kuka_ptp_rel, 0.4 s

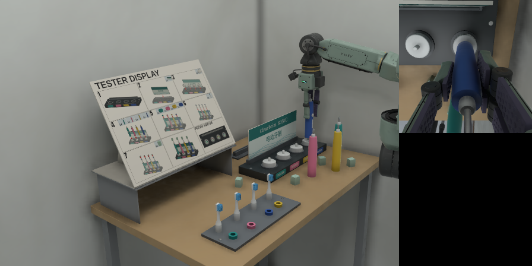R joints 81 110 -78 86 -72 103 8, 662 -310 1004, 0 -1 -100, 0 -100 1, 26. Torso joints 613. Base. Camera -83 1053 1442, 66 -69 -31, -73 -68 -4

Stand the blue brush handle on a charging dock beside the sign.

PTP_REL {A1 0.36, A2 -0.83, A3 -0.60, A4 1.21, A5 -0.61, A6 -0.94, A7 0.45}
GRIP(0.3)
